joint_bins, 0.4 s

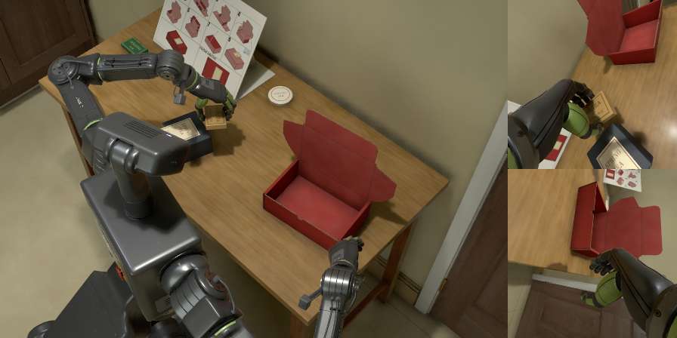R joints 39 84 -39 130 79 -42 -42, 436 -267 110, 60 -14 -79, 24 97 1, 50, tips 15 14 124, 21 79 125, 4 79 125, -12 80 122, -27 82 109. L joints 74 92 -57 132 92 -67 17, 364 304 164, 0 0 -100, -90 43 0, 53, tips 15 -14 124, 21 -81 125, 4 -82 126, -13 -77 121, -27 -77 109. Torso joints 326. Base. Camera -154 -780 1497, 31 52 -80, 85 -52 -1

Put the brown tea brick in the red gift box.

129 128 129 128 130 126 128 131 128 128 128 128 128 128 128 128 128 128 128 128 128 128 128 147 63 121 127 122 108 137 101 128 128 128 128 128 128 128 128 128 128 128 128 128 128 128 126 128 128 128
